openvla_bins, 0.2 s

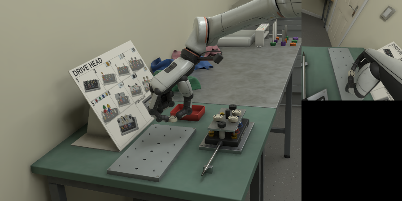R 66 63 1258, 8 93 36, -95 18 -25, 11, tips 24 43 155, 25 87 156, 9 63 90, -14 59 80, -31 59 73. Base. Camera 599, -9 -93 -35

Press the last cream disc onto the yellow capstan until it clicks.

160 118 141 129 134 131 0 128 128 128 128 128 128 128 128 128 128 128 128 128 128 128 128 128 128
